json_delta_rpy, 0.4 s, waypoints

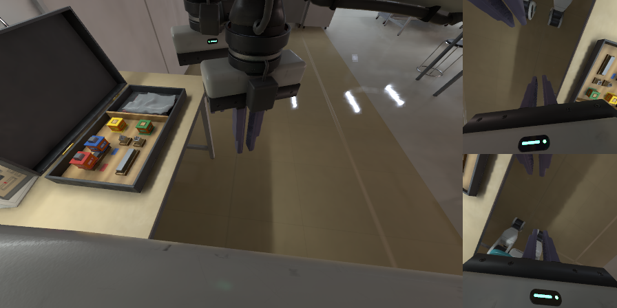R 350 0 1013, 0 0 -100, 37 -93 0, 14. L 471 79 1014, 0 0 -100, -38 93 0, 14. Base. Head 6 54. Camera 142 7 1267, 58 6 -81, 10 -100 0

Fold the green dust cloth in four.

{"right": {"position": {"x": 0.1, "y": 0.1, "z": 0.0}}, "left": {"position": {"x": 0.1, "y": 0.1, "z": 0.0}}, "base": {"forward": -125.3, "left": 0.0, "turn_left": -0.1}}
